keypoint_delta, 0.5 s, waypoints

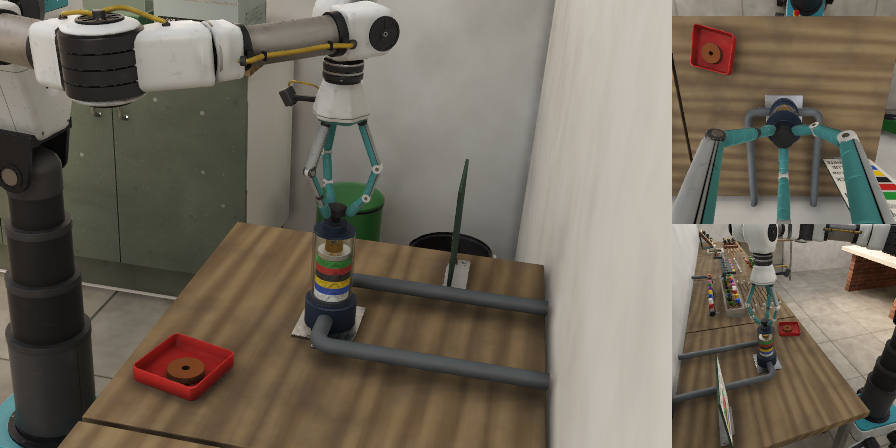R 28 531 1224, 0 100 -1, 67 0 74, 28, tips 0 -20 198, 17 10 199, -18 10 199. Base. Camera 739, 2 41 91, 100 -5 0

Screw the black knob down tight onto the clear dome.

R501500499506500490492500512t500499500i501501500m499500500 B500500500
